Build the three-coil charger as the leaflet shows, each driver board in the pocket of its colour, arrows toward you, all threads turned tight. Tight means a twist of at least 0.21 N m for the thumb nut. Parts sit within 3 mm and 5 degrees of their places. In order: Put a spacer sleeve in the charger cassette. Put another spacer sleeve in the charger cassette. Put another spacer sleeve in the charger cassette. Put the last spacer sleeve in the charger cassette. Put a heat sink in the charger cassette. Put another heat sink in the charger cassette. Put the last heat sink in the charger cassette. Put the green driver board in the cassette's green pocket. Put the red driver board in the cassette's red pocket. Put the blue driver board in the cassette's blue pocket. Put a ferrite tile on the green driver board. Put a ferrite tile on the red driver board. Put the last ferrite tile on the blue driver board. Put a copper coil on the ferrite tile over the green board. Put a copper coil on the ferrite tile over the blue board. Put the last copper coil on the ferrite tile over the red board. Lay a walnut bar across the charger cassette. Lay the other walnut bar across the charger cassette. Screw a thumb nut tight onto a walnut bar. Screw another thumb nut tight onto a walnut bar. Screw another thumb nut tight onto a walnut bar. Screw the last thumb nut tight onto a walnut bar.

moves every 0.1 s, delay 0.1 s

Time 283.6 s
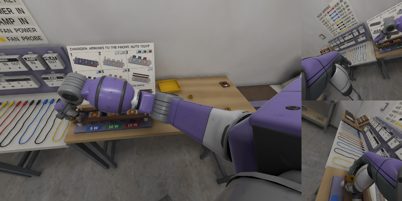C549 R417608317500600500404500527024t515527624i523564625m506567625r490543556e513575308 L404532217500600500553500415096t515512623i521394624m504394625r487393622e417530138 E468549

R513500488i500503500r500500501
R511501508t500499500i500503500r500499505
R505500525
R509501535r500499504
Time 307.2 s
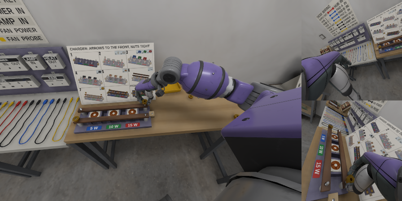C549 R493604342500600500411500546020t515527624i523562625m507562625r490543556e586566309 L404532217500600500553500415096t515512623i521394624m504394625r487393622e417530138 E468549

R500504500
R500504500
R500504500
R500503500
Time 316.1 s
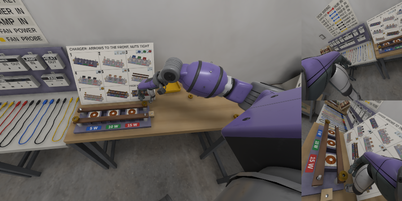C549 R492608347500600500411500546029t515525624i523569625m506568625r490540566e583567310 L404532217500600500553500415096t515512623i521394624m504394625r487393622e417530138 E468549

R491500480
R486500479t505501500
R492500476t509504500
R512500473t511511500
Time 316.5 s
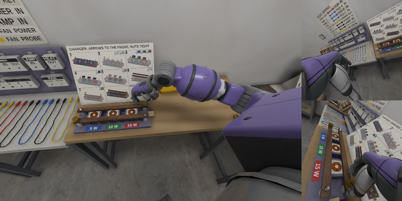C549 R489607339500600500411500546035t513519625i524569625m506570625r490540566e582569309 L404532217500600500553500415096t515512623i521394624m504394625r487393622e417530138 E468549

R523500486
R519500510t500502500
R514500526t498499500
R519501531m498493499
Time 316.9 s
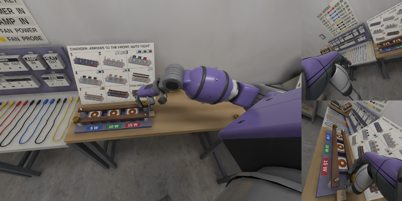C549 R496607340499600500411500545034t516525624i525572626m507576627r490540566e589564307 L404532217500600500553500415096t515512623i521394624m504394625r487393622e417530139 E468549

R509501526m499490498
R485501519t499500500i498491499m500496499
R473500506i499495499m500500499
R482499490i500499500m500502500
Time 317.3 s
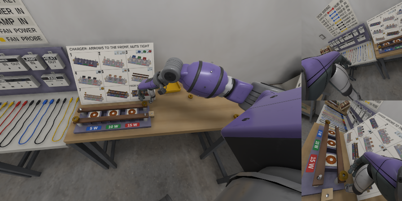C549 R492608347500600500411500546029t515524624i524568625m506568625r490540566e583567310 L404532217500600500553500415096t515512623i521394624m504394625r487393622e417530138 E468549

R490500480i500501500
R486500479
R492500476t510505500
R512500474t511511499
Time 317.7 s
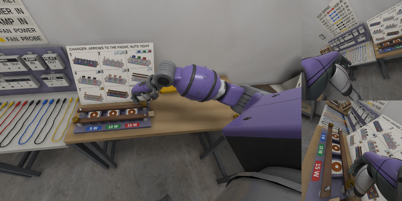C549 R488607339500600500411500546035t513519625i524569625m506569625r490540566e582569309 L404532217500600500553500415096t515512623i521394624m504394625r487393622e417530138 E468549

R524500486
R518500510t500501500
R514501526t498499501
R519501531m499493499
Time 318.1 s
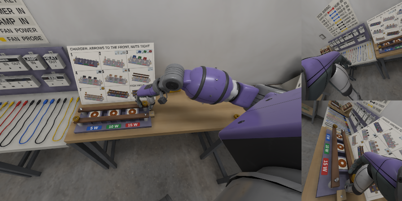C549 R496607340499600500411500545034t516525624i524571626m507577626r490540566e589565307 L404532217500600500553500415096t515512623i521394624m504394625r487393622e417530139 E468549

R515501524m499490498
R500500515t499500500i497490499m500496500
R486500501i499492499m499500500
R484500487i500498500m500502501
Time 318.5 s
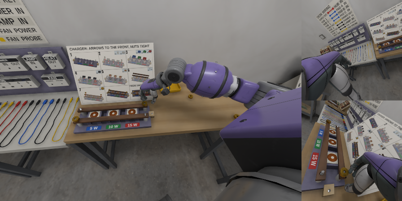C549 R496608346500600500411500546029t515524625i523568625m506568625r490540566e587565308 L404532217500600500553500415096t515512623i521394624m504394625r487393622e417530138 E468549

R489500484i500501500m500501500
hold
R500500499i500501500
hold
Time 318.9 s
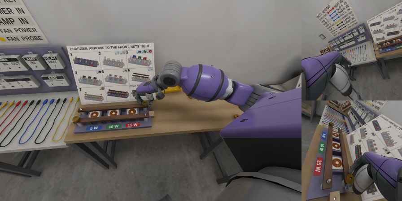C549 R494608342500600500411500546030t515524625i523569625m506569625r490540566e586566308 L404532217500600500553500415096t515512623i521394624m504394625r487393622e417530138 E468549

hold
R499500500t500506500i500495500m500495500
R499501499
R499502499t500506500i500495500m500495500
Rt500500499i500495500m500495500
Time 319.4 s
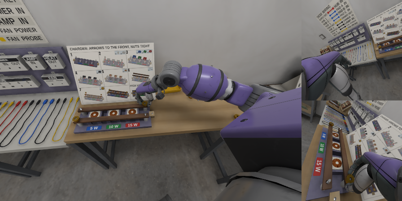C549 R493608342500600500411500546023t515527625i523565625m506565625r490540566e586567308 L404532217500600500553500415096t515512623i521394624m504394625r487393622e417530138 E468549

Rt501507498i500498499m500498499
Rt502520494i499493497m500493496r500501498
Rt504531489i498488496m499489494r500500497
Rt505533487i498487495m499487494r500500497
R499500500500501500500i498486495r500500497
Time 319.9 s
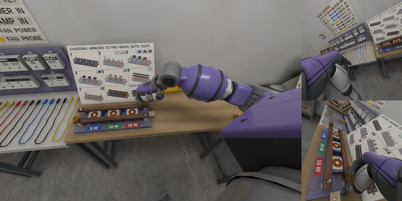C549 R493608342500600500411500546019t514529624i524563625m506563624r490540564e586567308 L404532217500600500553500415096t515512623i521394624m504394625r487393622e417530138 E468549

R499500500500508500500r500500497
R499500500500516500500r500500497
R499500500500519500500r500500497
R499500501500520500500
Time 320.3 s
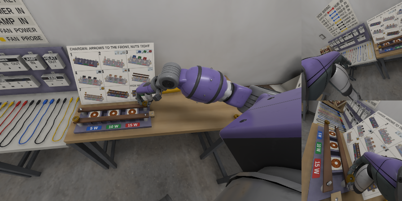C549 R493608341500600500419500559018t511530624i524563625m506563625r490540560e584569307 L404532217500600500553500415096t515512623i521394624m504394625r487393622e417530138 E468549

R499500501500520500500t509530488m500486494r500501497e492508499
R499500501501520500500
R499500501501520500500
R499500501500520500500t511531488r500501499
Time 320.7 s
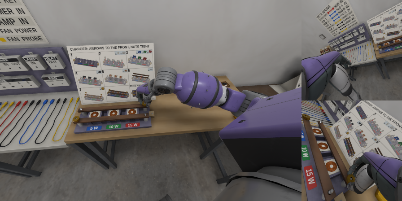C549 R493608342500600500440500580018t511530624i524562625m506563625r490541557e580574307 L404532218500600500553500415096t515512623i521394624m504394625r487393622e417530138 E468549

R499500501500519500500
R499500501500520500500
R499500501500520500500
R500500501500520500500t512532487r500501500
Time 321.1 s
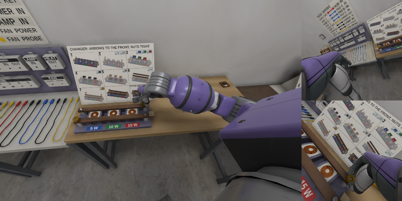C549 R493608342500600500465500594018t511530624i524561624m507564625r490542556e573579306 L404532218500600500553500415096t515512623i521394624m504394625r487393622e417530138 E468549

R501500501501521500500
R502500501501521499500t508531487i498490496m499484493
R502500501500520499500
R501500501500518500500
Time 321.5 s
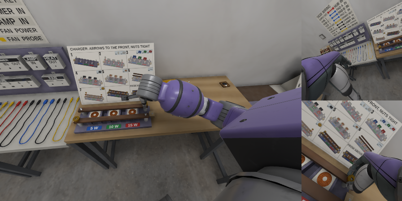C549 R493608342500600500494500600017t515530624i524560624m507565625r490543556e565584305 L404532218500600500553500415096t515512623i521394624m504394625r487393622e417530138 E468549

R502500501500512500500
Rt510530488m498482492
hold
hold
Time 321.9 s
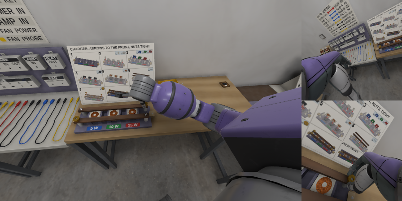C549 R493608342500600500507500600018t512530624i524560624m508566625r490543556e562585305 L404532218500600500553500415096t515512623i521394624m504394625r487393622e417530138 E468549

R503499501t506516495i499495498m498490496
Rt499500500i499500500m500499500
Rt500499500i500501500m500501500
Rt500499500i500502500m500501500
Rt501499500i500502500m500502500
Rt500499500i500502500m500503500
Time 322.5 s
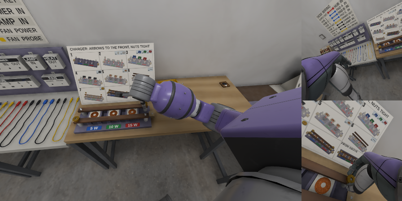C549 R493608342500600500508500600023t512527624i525563624m508568625r490543556e561585305 L404532218500600500553500415096t515512623i521394624m504394625r487393622e417530138 E468549

Rt501494500i499507501m500505500r500499504
R500500500t502494500i499508501m499502500r500498506
Rt502496500r500497507
Rt502500500i500502500r500499505
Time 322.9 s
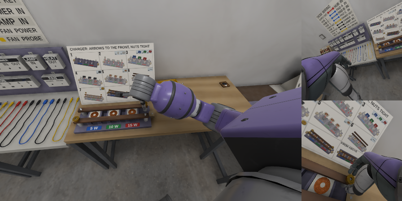C549 R493608342500600500509500600035t514522624i524571625m507571626r490541562e562585305 L404532218500600500553500415096t515512623i521394624m504394625r487393622e417530138 E468549

R501495500t501499500i500502500m499502500r500500504
R504487500e502494506
R516486499500498500500e516491505
R533492497500495500500e538489496
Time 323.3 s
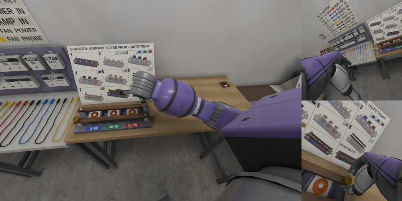C549 R497604342500600500507500600037t515521624i524573625m506573626r490541566e565583307 L404532217500600500553500415096t515512623i521394624m504394625r487393622e417530138 E468549

R545498496500494500500e554484488
R550502496500493500500e562475483
R550505496499493500500e565465480
R549506496499494500500e563451479
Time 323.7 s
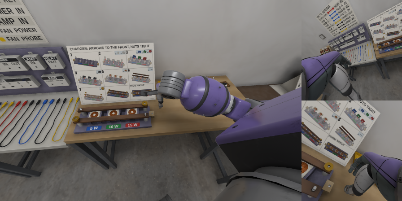C549 R517604340500600500497500600037t515521624i524573625m506573626r490541566e591572300 L404532217500600500553500415096t515512623i521394624m504394625r487393622e417530138 E468549

R540504497500495500500
R525502497500496500500
R515502498500498499500
R512502500500499499500e511469502
